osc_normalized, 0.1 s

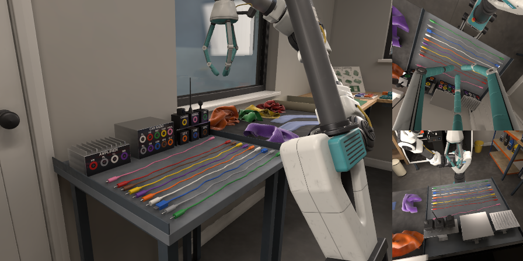R 473 -59 316, 0 1 -100, 0 100 1, 21, tips 0 -17 200, 15 9 200, -15 9 200. Base. Camera -76 604 357, 69 -68 -26, -71 -71 0

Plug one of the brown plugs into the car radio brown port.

[0.001, 0.005, 0.000, -0.003, -0.001, 0.000, 0.75, 0.000, 0.000, 0.000, 0.000, 0.000, 0.000, 0.000, 0.000, 0.000, -0.139, 0.094, 0.018]
